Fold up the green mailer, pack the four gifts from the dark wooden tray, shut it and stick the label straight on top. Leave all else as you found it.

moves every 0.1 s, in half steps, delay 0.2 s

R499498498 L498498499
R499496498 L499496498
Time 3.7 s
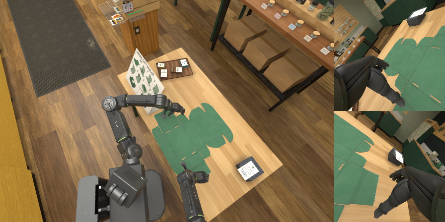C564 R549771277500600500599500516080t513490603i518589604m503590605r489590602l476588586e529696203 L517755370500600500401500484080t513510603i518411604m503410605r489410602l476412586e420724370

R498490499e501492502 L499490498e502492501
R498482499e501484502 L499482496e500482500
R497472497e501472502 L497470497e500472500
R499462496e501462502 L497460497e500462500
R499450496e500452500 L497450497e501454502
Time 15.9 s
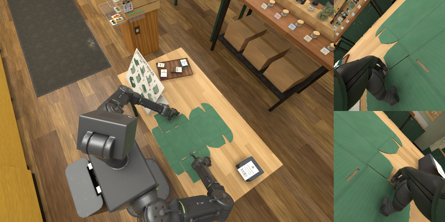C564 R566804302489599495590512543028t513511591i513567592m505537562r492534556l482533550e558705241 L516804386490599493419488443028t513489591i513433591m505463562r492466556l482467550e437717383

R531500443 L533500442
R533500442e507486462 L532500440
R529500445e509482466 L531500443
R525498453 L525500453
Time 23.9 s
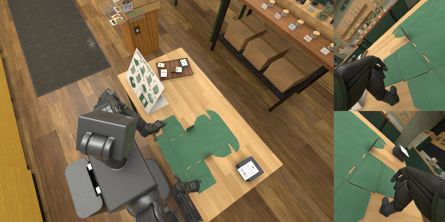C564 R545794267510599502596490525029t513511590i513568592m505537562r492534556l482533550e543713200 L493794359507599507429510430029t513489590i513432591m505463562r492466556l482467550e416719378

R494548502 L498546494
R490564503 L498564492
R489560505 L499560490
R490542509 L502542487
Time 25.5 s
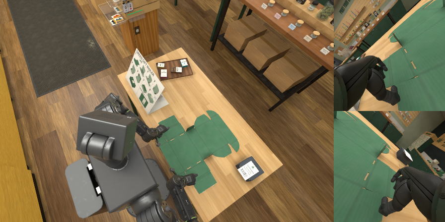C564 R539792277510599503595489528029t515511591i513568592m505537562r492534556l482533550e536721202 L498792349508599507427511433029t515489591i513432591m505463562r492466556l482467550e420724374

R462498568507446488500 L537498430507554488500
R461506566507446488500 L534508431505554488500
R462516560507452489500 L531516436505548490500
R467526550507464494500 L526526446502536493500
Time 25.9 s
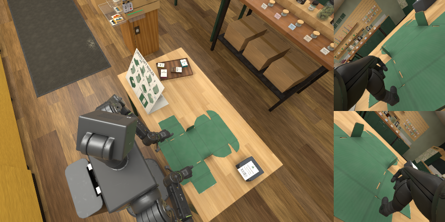C564 R534791287514599508585484550028t513511591i513568592m505537562r492534556l482533550e530726203 L504790339514599508413516453029t513489590i513432591m505463562r492466556l482467550e424726373

R476538537 L517538459501522496500
R484548524 L511548474
R488556516 L507556481e518520476
R492548509500498500500 L505548488
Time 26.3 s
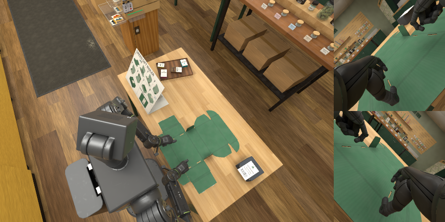C564 R529795295516598513574479564028t513511591i513568592m505537562r492534556l482533550e529729207 L509795331519598507407520470029t513489591i513432591m505463562r492466556l482467550e427728370

R495532504 L502532493
hold
hold
hold
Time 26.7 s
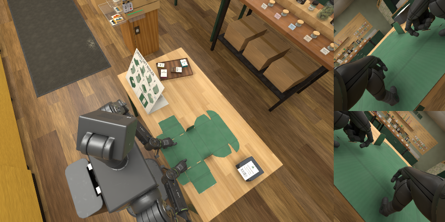C564 R528802297515598514573479565028t513511591i513568592m505537562r492534556l482533550e527731210 L510802329520598506407521471029t513489590i513432591m505463562r492466556l482467550e430731367

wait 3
R500502500 L485482526499486502500
R498504501 L471466550497472505500
R498506501 L459458573498460507500
R498506499 L453462581496456507500e462468532
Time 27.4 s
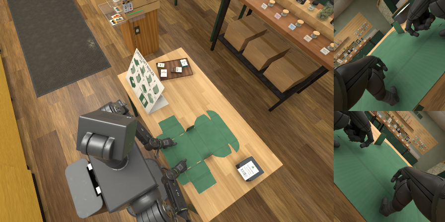C564 R528803297515598514573480565028t513511591i513568592m505537562r492534556l482533550e526732211 L510802330519598506407520470029t513489590i513432591m505463562r492466556l482467550e429731367

R498506499 L451476586496458507500
Rt499500500 L449490588496460507500
L448502591496462507500
L451512588498466507500
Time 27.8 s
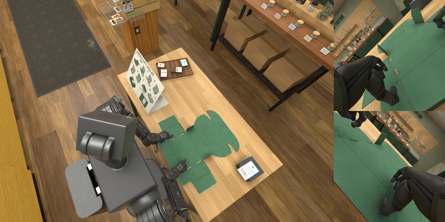C564 R528803297515598514573480565028t513511591i513568592m505537562r492534556l482533550e526732211 L503796342514599507415516450029t513489591i513432591m505463562r492466556l482467550e423726372

L460526568497472505500
L472538546499480504500
Rt500499500 L486542523
L493538506e510512491
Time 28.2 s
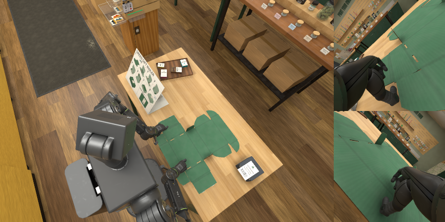C564 R528803297515598513573480565028t512512591i513568592m505537562r492534556l482533550e526732211 L495798355509599507426511434029t513489590i513432591m505463562r492466556l482467550e418722375

Rt500498500 L501526496
Rt501498500 L505514490
L507506488
L508498485
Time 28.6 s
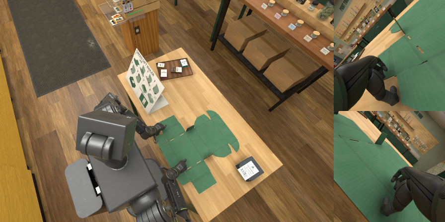C564 R528803297515598513573480565028t512512590i513568592m505537562r492534556l482533550e526732211 L493803358507599507429510430029t513489591i513432591m505463562r492466556l482467550e418723374

L506486486
Rt501498500 L506472486
L508462485t503501500
L509458481t504501500
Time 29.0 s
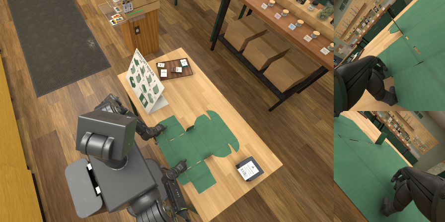C564 R528803297515598513573480565028t512511590i513568592m505537562r492534556l482533550e526732211 L494804357507599507429510430028t511489590i513432591m505463562r492466556l482467550e419725373

L511456476t505501500
Rt502498500 L514456471
L520458463501504498500t506501500
Rt503498500 L525462453501510498500
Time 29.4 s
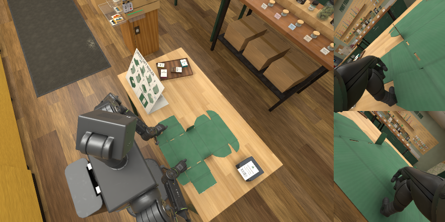C564 R528803297515598513573480565028t512511590i513568592m505537562r492534556l482533550e526732211 L495798355507599507429510431028t510489590i513432591m505463562r492466556l482467550e419724374

L531470445503520495500t507501500e521512494
Rt504498500 L533480438505528494500e525512492
L535486437506536492500t506501500
Rt504498500 L533490438506542492500t503501500
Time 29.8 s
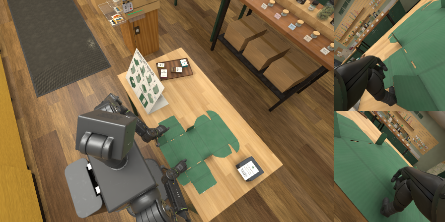C564 R528803297515598513573480565028t511511590i513568592m505537562r492534556l482533550e526732211 L498792349508599507425511434028t512489590i513432591m505463562r492466556l482467550e420724373

L532496440505548490500t501501500
L528506441505550490500t500501500
Rt504499500 L526514446503542491500t499500500
L523524451502530493500t498500500
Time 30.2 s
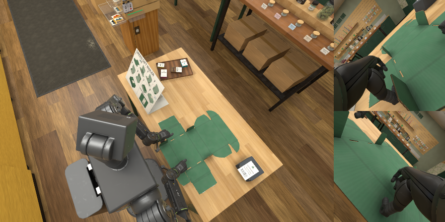C564 R528803297515598513573480565029t513511591i513568592m505537562r492534556l482533550e526732211 L504790340513599508415516449029t517489591i513432591m505463562r492466556l482467550e424726372

L518534461t498500500
L511544474499508498500t498500500
L506550484e516520478
L503550489t499500500e515518481
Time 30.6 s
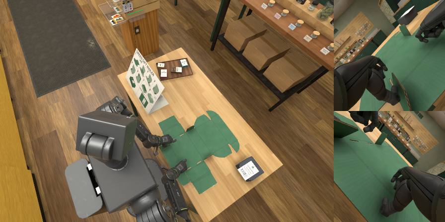C564 R528803297515598513573480565028t513511591i513568592m505537562r492534556l482533550e526732211 L509794331520598507407521470029t515489591i513432591m505463562r492466556l482467550e427728370

L502538493t499500500
hold
hold
hold
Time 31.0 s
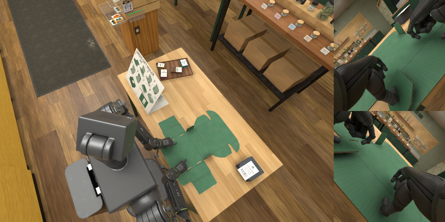C564 R528803297515598513573480565028t513511590i513568592m505537562r492534556l482533550e526732211 L510801329520598506407521471029t513489591i513432591m505463562r492466556l482467550e429731367

hold
R514486477501514502500e506490486
R529468451499528502500e511480467
R543456428495538506500t500499500
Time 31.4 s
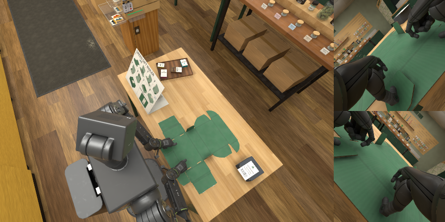C564 R528803297515598513573480565028t514511591i513568592m505537562r492534556l482533550e526732211 L510802329520598506407520471028t513489590i513432591m505463562r492466556l482467550e430731367

R547454419496540507500t498501500
R549468412496540507500t497501500
R550482410496540507500
R551498407496538507500e508464452
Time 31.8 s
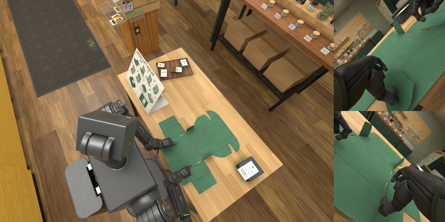C564 R534797286514599509585484550029t515510591i513568592m505537562r492534556l482533550e528728205 L510802329519598506407520471028t513489590i513432591m505463562r492466556l482467550e430731367

R552510409495536506500
R540526425497528505500
R528538448497520503500
R512542471499512502500
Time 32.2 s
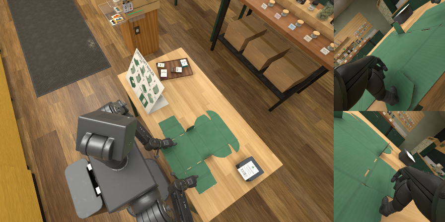C564 R542797273511599505593488534028t513511591i513568592m505537562r492534556l482533550e529722196 L510802329520598506407520471028t513489590i513432591m505463562r492466556l482467550e430731367

R505540490
R499528502
R495516510
R491506511
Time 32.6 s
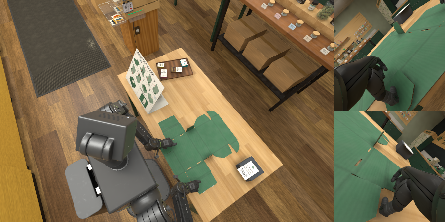C564 R545803267510599503596490526028t513511591i513568592m505537562r492534556l482533550e528722195 L510802329519598506407520471028t513489590i513432591m505463562r492466556l482467550e430731367

R489500514
R491486513 Lt501501500
R491472513
R491462513
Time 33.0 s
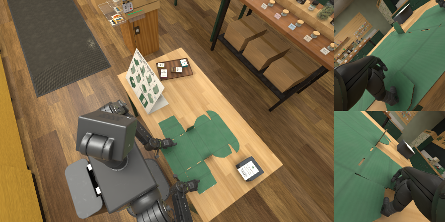C564 R545805268510599503596490526028t511512591i513568592m505537562r492534556l482533550e527724197 L510802329519598506407520471028t512489590i513432591m505463562r492466556l482467550e430731367

R488458516
R486456523t505499500e510498505
R481456529e507502510 Lt503501500
R478460538499496498500t506498500e498510513
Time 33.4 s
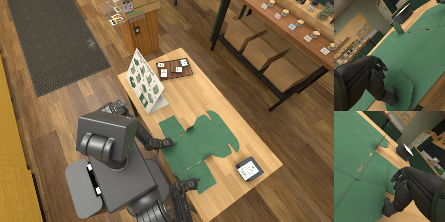C564 R544799270510599503596490526027t509512590i513568592m505537562r492534556l482533550e528723196 L510802329519598506406520471028t512489590i513432591m505463562r492466556l482467550e430731367

R473464548501490498500t507498500e483520513
R469470555503480495500t509498500e473526514
R464478561502472493500e471526515
R464488561503464491500t509498500e480522517 Lt504501501
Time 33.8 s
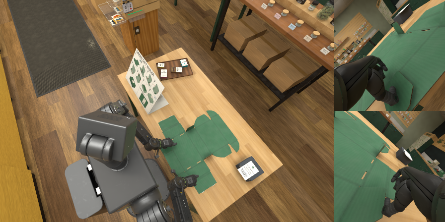C564 R541793275510599503595489529027t509512590i513568592m505537562r492534556l482533550e528724197 L510802329519598506406520471028t512489590i513432591m505463562r492466556l482467550e430731367

R466490560505458490500
R465498558505452490500
R465504557507452489500
R468514552506460492500t500499500
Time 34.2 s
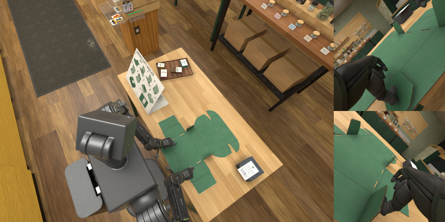C564 R535791285513599507587485547029t518510591i513568592m505537562r492534556l482533550e525727200 L510802329519598506406520471028t513489591i513432591m505463562r492466556l482467550e430731367

R472522546505470494500t499499500
R479534534t498499500
R485544521t497500500 Lt502502500
R489552514t497500500
